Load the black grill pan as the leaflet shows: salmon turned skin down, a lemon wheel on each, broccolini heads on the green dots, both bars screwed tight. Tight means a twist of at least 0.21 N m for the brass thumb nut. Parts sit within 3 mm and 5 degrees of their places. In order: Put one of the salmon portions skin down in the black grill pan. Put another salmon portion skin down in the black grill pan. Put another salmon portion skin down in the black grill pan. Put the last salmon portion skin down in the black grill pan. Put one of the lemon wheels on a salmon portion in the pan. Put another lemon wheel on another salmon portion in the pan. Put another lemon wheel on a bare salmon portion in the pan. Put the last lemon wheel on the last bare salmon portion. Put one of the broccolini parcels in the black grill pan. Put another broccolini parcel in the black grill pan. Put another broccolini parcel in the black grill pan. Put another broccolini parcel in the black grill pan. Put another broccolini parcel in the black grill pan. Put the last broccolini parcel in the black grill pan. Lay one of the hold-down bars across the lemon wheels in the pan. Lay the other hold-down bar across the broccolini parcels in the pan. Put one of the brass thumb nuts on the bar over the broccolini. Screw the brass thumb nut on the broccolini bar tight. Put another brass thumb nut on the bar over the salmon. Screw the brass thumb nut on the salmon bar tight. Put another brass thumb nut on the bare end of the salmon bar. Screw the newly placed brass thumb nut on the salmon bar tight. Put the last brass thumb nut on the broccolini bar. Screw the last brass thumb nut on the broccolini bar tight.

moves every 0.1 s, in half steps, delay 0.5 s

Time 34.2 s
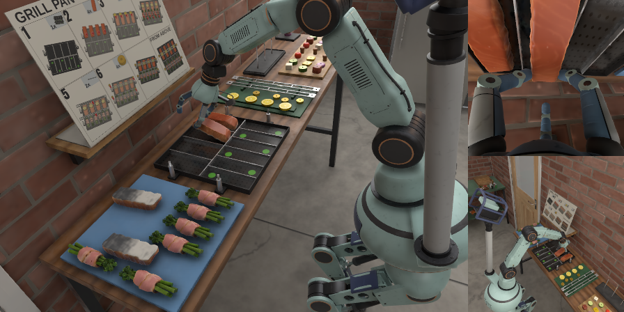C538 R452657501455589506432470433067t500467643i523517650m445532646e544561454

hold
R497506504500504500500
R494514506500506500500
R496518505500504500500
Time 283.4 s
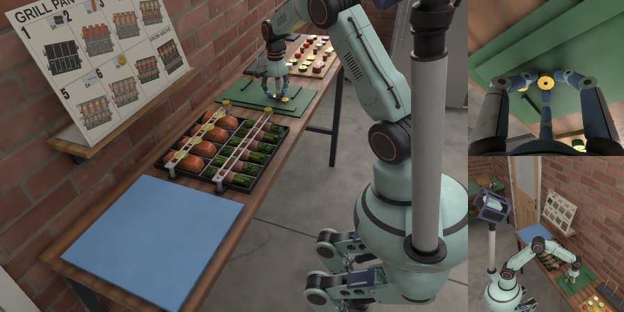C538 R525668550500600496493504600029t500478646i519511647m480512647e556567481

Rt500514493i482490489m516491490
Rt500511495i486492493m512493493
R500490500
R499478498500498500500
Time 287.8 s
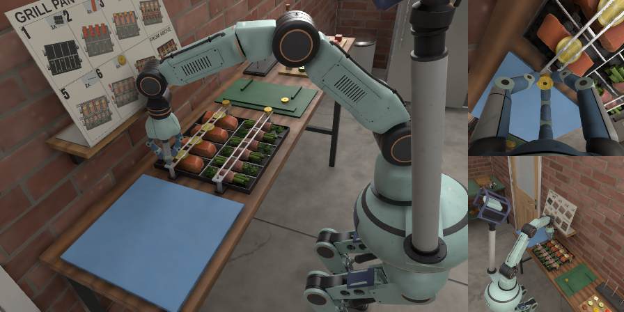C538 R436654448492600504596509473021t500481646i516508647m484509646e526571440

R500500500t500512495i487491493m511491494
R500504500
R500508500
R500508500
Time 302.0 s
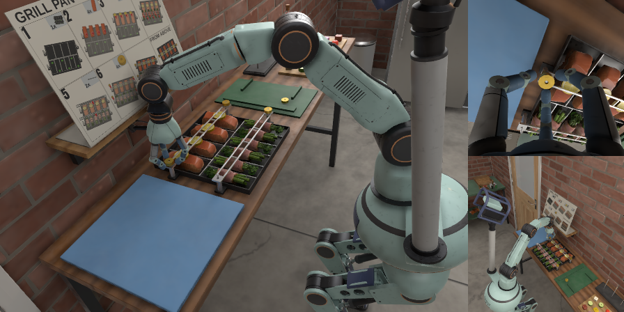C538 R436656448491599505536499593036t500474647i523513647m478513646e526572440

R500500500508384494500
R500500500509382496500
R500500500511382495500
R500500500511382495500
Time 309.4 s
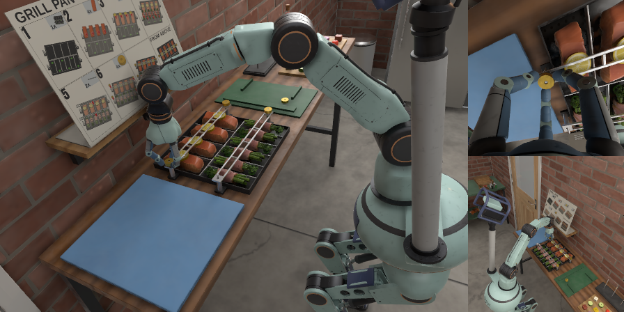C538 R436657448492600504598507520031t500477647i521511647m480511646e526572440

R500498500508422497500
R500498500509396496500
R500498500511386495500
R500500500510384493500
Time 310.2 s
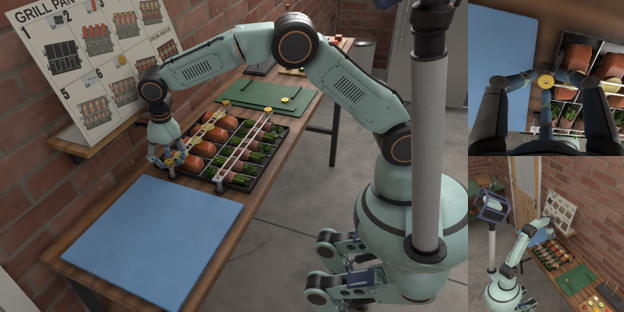C538 R436656448491600505564502577036t500474646i523513647m478513646e526572440

R500500500510384493500
R500500500510382493500
R500502500511380495500
R500500500511382495500
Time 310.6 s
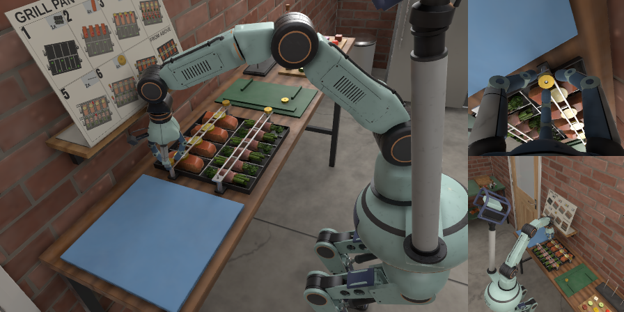C538 R436656448492600505481494598036t500474646i523513647m478513646e526572440

R500500500510384493500
R500500500510382493500
R500500500508382494500
R500500500509384496500
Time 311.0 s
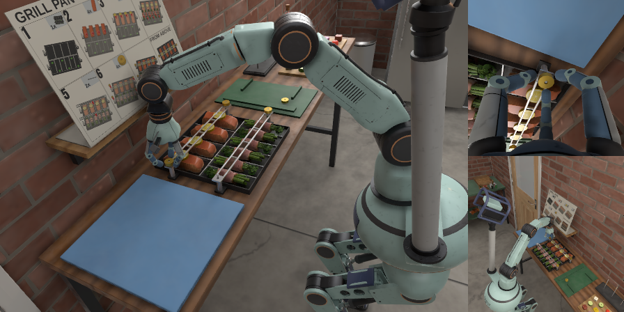C538 R436656448491599505408490537036t500474646i522513647m478513646e526572440

R500502500511382495500
R500500500511382495500
R500500500510382493500
R500500500510382493500
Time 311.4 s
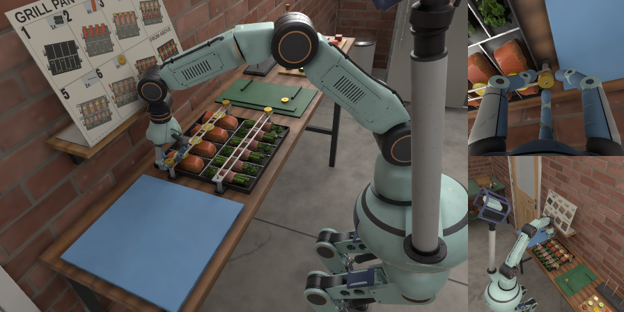C538 R436656448491600504412495452036t500474646i522513647m478513646e526572440

R500502500511384495500
R500502500509382496500
R500502500509382496500
R500502500511386495500
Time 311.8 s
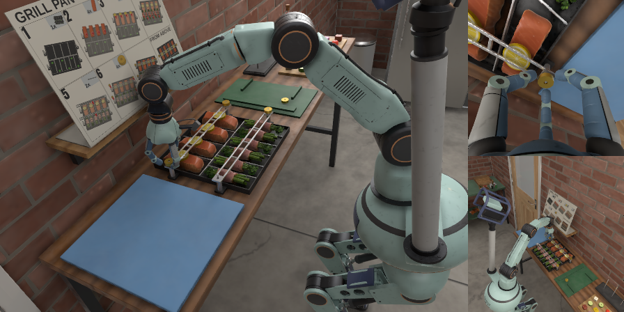C538 R436656448491600504471502404036t500474646i522513647m478513646e526572440

R500502500509402496500
R500502500507424496500
R500500500503454498500
hold
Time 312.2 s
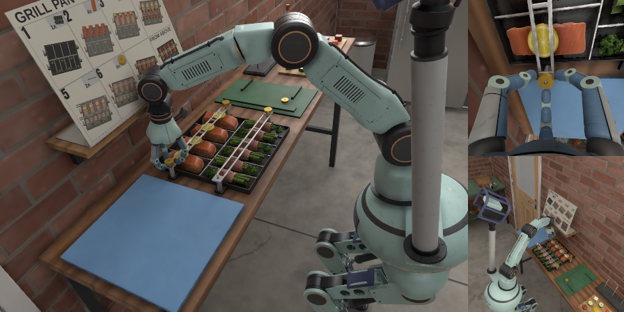C538 R436657448491600504565509424036t500474646i522513647m478513646e526572440

hold
R500500500500500500500t500503500i497498500m503498500
Rt500505500i496498500m504497500
Ri496498500m504497500
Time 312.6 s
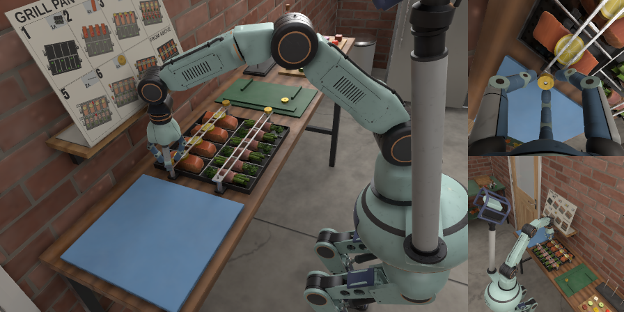C538 R436657448492600505596509472036t500474646i522513647m478513646e525572440

Rt500505500i496498500m504497500
Rt500505500i496497500m504498500
Rt500502500i500499500m504498500
Rt500503499i495497498m505497498
Rt500515492i480488488m519489488
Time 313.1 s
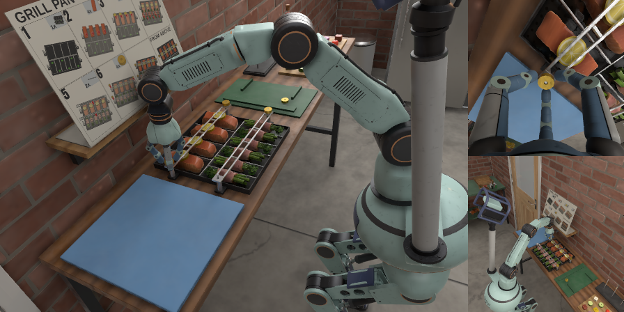C538 R436657448491600504596509474029t500478646i520511647m480511647e526572440

Rt500523487i471484480m527484480
Ri473484482m526485482
Rm525485483
R500498500498518501500
R500498500497542502500
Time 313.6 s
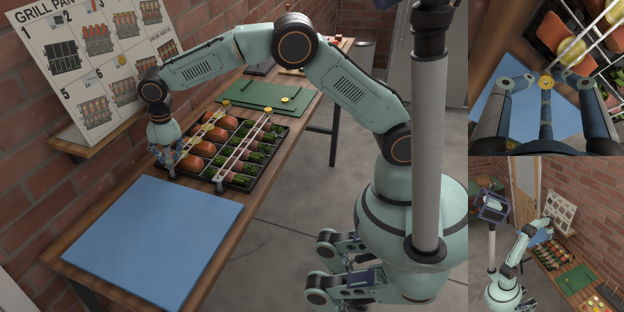C538 R436657448491600504596509473023t500480647i518510647m484509647e526572440

R500498500495566503500
R500498500493588504500
R500498500491598504500t500523487i473483481m525483481
R500498500491600504500t500525485i470482478m528481478
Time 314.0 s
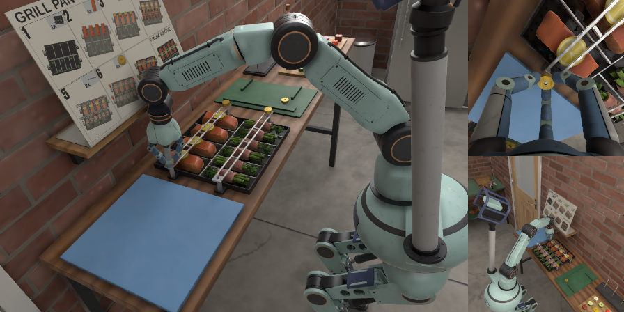C538 R436657448492600504595509472020t500482646i516510646m485509646e525572440

R501498502492598506500t500528483i467480474m531479474
R500498500492600506500t500529481i466480472m532478472
R500498500491598504500
R500498500491598504500
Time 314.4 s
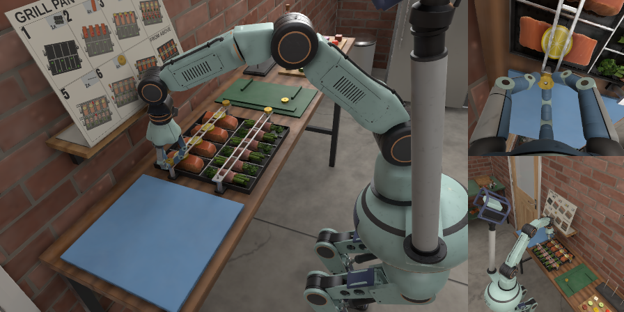C538 R436657448491600505566509426020t500482646i516509646m486510646e525572440

R500498500492598506500
R502498499492600506500
R502498499492598506500
R500498500492600506500t500528483i468478473m533477471
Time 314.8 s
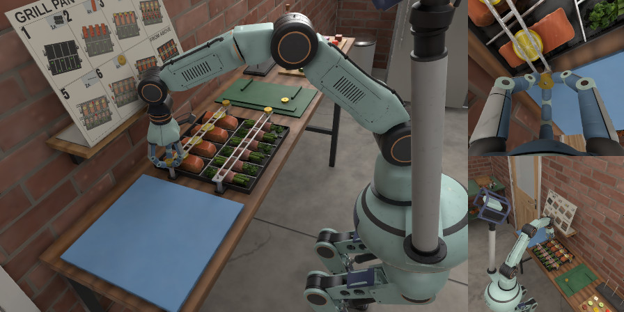C538 R436657448492600505498504400020t500482646i515510645m486510646e525572440

R500498500492600506500t500526484i469478474m532477472
R499498498492600506500t500521489i475481482m525480480
R499498498492600506500t500519490i476483484m523480482
R501498497492600506500t500521488i474483481m524479480
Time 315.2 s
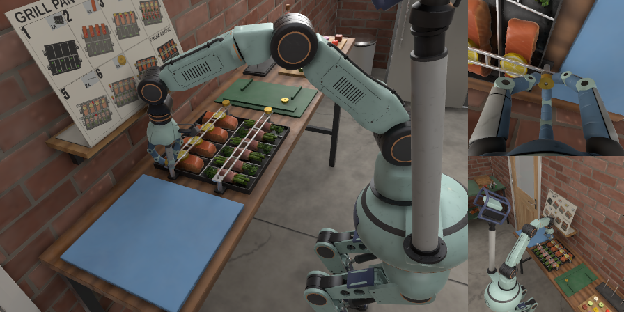C538 R436657448492600505425497434019t500483645i515511645m485510646e525572440

R502498499492584506500t500524486i469483478m526476477
R501498497494566506500t500527484i465483474m528473473
R501496497498540504500t500528482i463484471m528471471
Rm526470472
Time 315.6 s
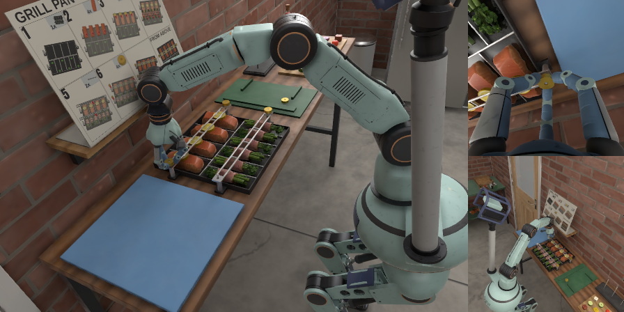C538 R436657448492600505400492494020t500482645i516509646m486511646e525572440

Rt500528483i462485472
hold
R498496497498502501500i462486472m525468471
R498496497498512501500
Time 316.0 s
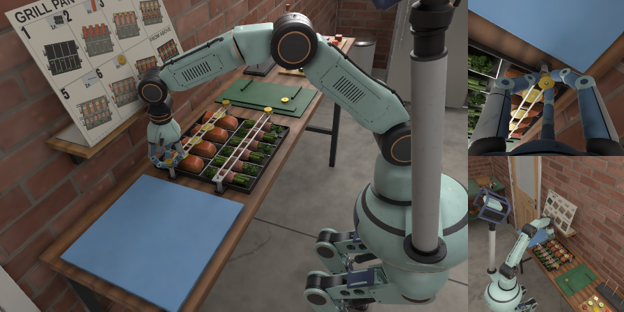C538 R436657448492600505413490548020t500482645i518506646m489514645e525572440

R498496497499522503500t501528483i462487472m525467471
R498496497499518503500
Rt501528483i461488472m524466471
hold
hold
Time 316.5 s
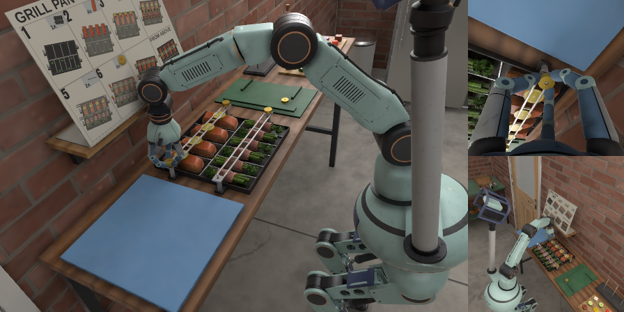C538 R436657448492600504414491551020t500482645i518506646m489513645e525572440

Rt501518491i474492486m518477483
Rt500503498i496498498m503496498
Rt500498500i502500500m499501500
R501498497t500497500i503501500m497502500
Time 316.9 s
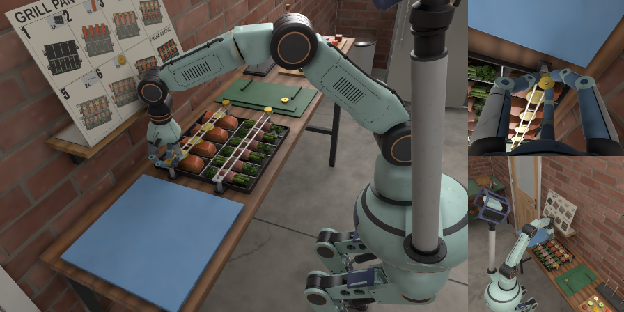C538 R436657448492600505420491559020t500482645i518506646m489513645e525572440

Rt500494500i506504500m492503500
Rt500492500i506505500m490501500
R500500500t500495500i504505500m490499500
Rt500498501m495498501
hold
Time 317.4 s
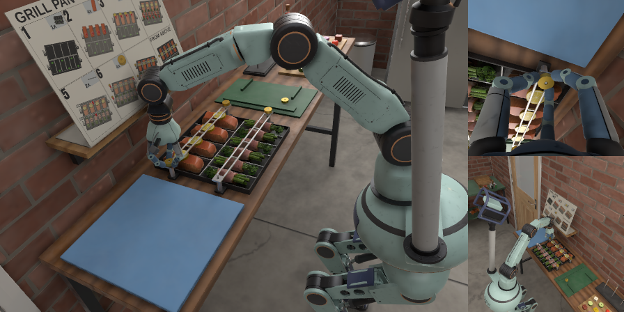C538 R436657448492600505420490560026t500479646i519508646m486515646e525572440

hold
hold
hold
R500488500
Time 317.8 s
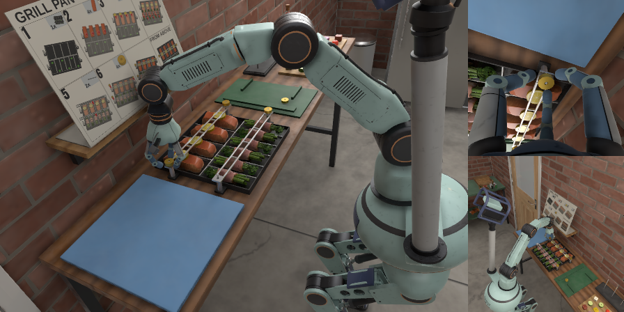C538 R436657448491600505421490560039t500472646i524512646m477515646e526572440

R504476502500498500500
R516464513501492502500
R529458526501486502500
R549464544501476502500
R562478560502468499500
R575488575502462496500
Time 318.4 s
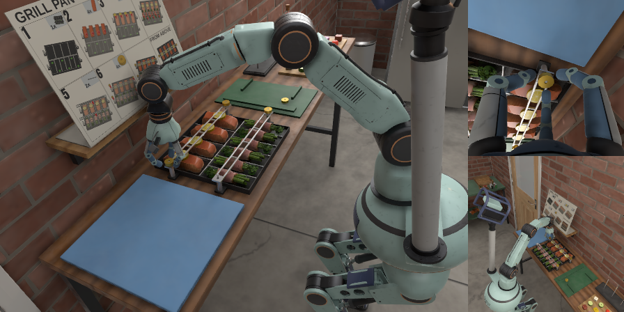C538 R437655448491600505420490559040t500473647i525513646m476514647e526571440

R581496585504458495500
R587498591504454495500
R586500592503454493500
R586502592503454493500
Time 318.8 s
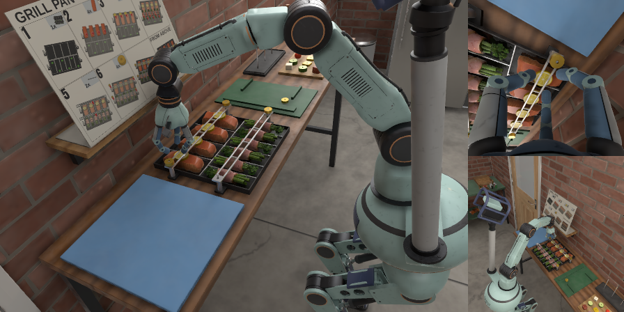C538 R446648457490599504411489545040t500473647i525513646m476514647e536563443

R587502593501452494500
R589502592501452494500
R589502592503454493500
R587502591504454495500
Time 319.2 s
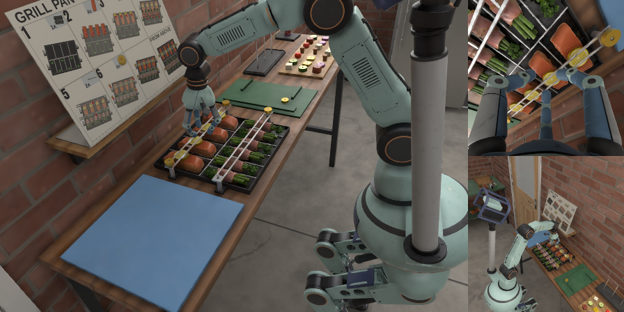C538 R462647474491600503402490517040t500473647i525513646m476514647e545557446

R587502591502452496500
R586502589501454494500
R589504592501452494500
R589510590501452494500
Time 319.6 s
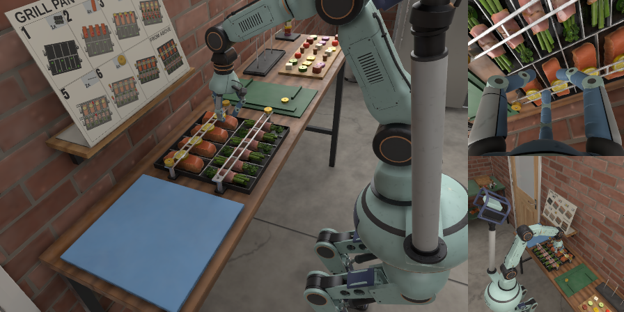C538 R484647496494600501403494478040t500473647i525513646m476514647e555553451

R592514587502452496500
R589518582502454496500
R587522579502454496500
R572526565502462496500
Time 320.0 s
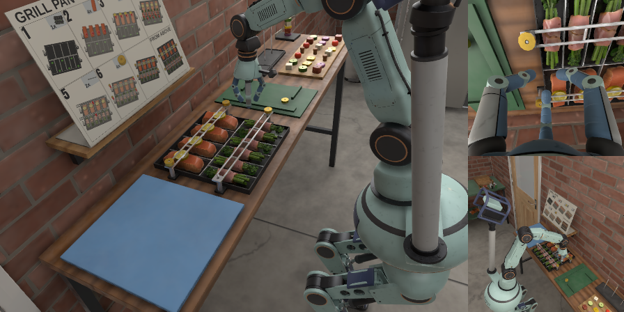C538 R500648513496600500413496450040t500473647i525513646m476514647e559552454

R559526552502470496500
R538520532503480498500
R522516519503488498500
R511508509502494499500
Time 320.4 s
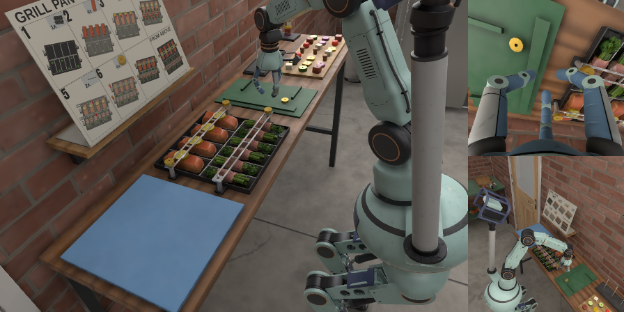C538 R523652533498600499440498420040t500473647i525513646m476514647e561555463

hold
hold
hold
R499512498
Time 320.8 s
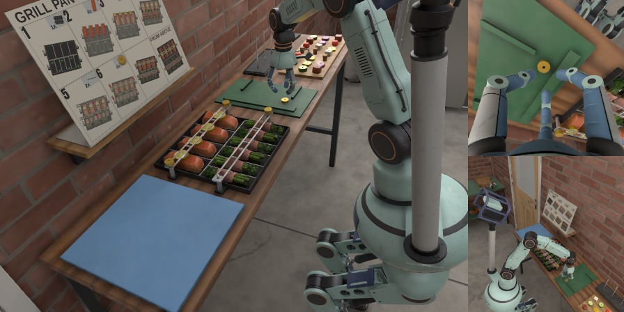C538 R532656541500600500454500411040t500473647i525513646m476514647e562556468

R499524498
R500538500
R500548500
R500542500
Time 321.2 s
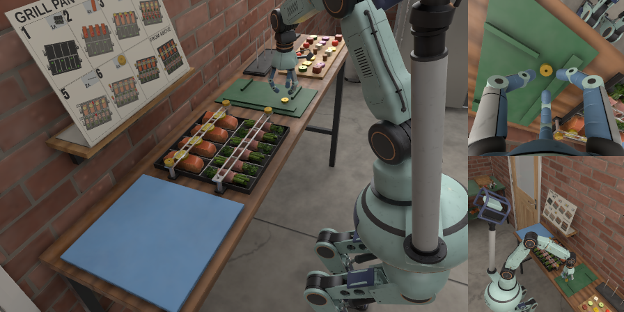C538 R533656542500600500455500411040t500473647i525513646m476514647e562557469

R500526500
R500514500
hold
hold
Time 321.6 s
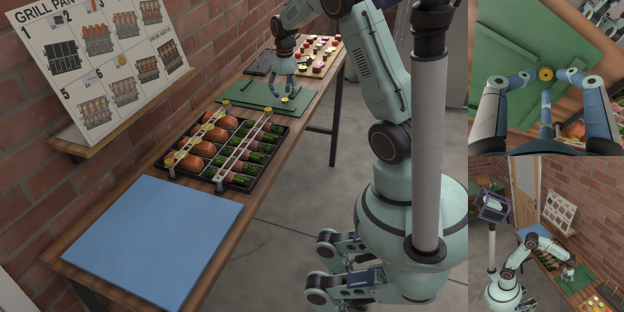C538 R532664541500600500454500411040t500473647i525513646m476514647e561558471

hold
Rt500505500i496499501m505497500
hold
Rt500505500i496498500m505497500
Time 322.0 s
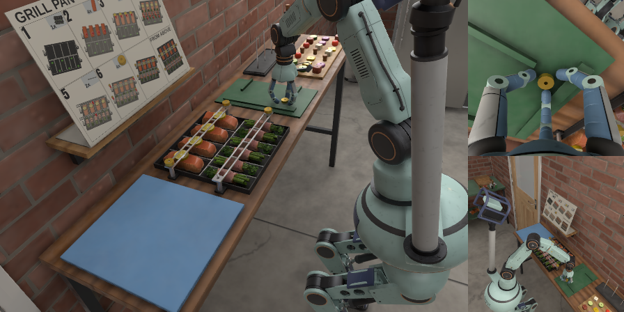C538 R532668542500600500454500411040t500473647i525513646m476514647e560559473

Rt500505500i495497500m505497500
Rt500505500i495497500m505497500
Rt500505500i495497500m505496500
Rt500501499i499499499m502498499
Rt500506497i492495496m508495495
Rt500512494i485491491m515491491
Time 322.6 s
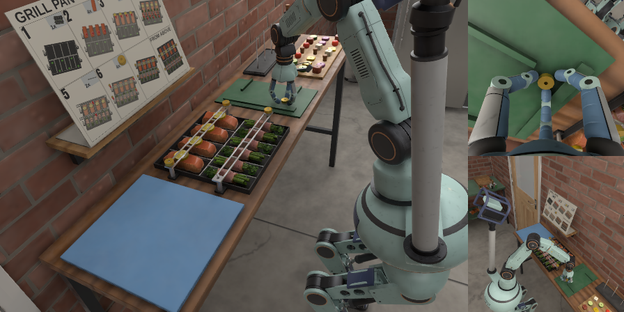C538 R532668542500600500454500411030t500478647i521512647m481511647e560559473

Rt500516492i480489488m519489488
R500494500t500515493i480490489m518490489
R500484500
R497470492500496500500i481489490
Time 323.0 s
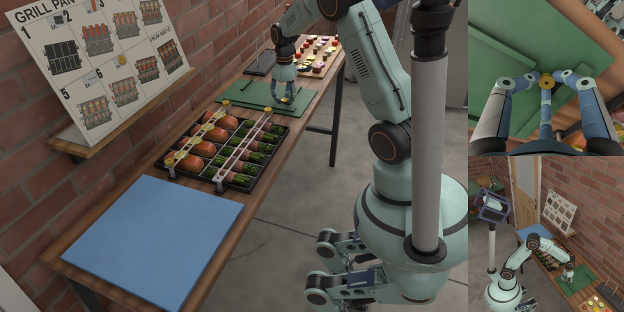C538 R532668542500600500454500411024t500481647i518510647m484510648e560559472

R488456479500490500500
R477448458500480500500
R464446435498470501500
R454448420498460501500
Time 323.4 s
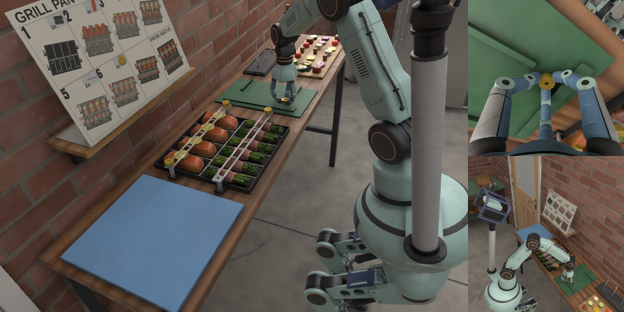C538 R532667542500600500454500411021t500482646i517510646m485508646e560559472

R446452406498454501500
R445462397498450501500
R445476397500450500500
R444492395500450500500i481488489m519491490
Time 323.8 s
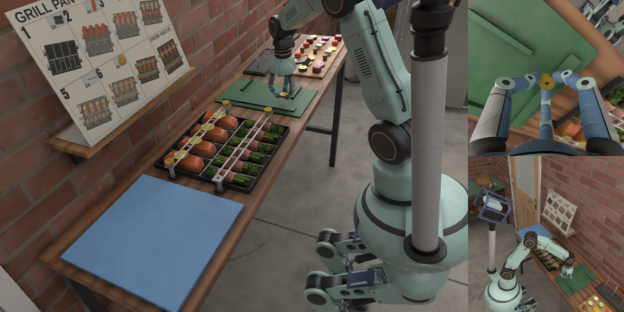C538 R529657535500600500464500407021t500482646i517510646m485508646e562554463

R445506393498450501500
R444514391498446501500
R444516391497446499500
R445514390497448499500
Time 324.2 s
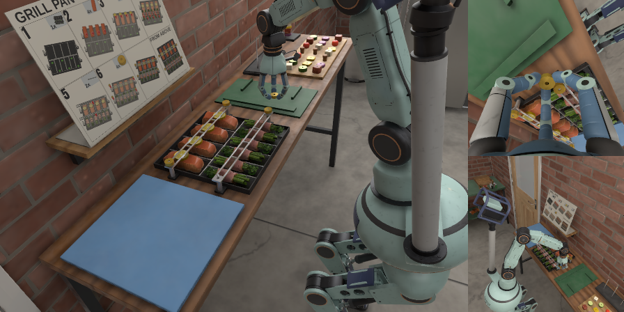C538 R517648515499600500499500400021t500482646i517510646m485508646e566549449

R445508390498448501500
R445502393498448501500
R445500393498448501500
R442500389498448501500
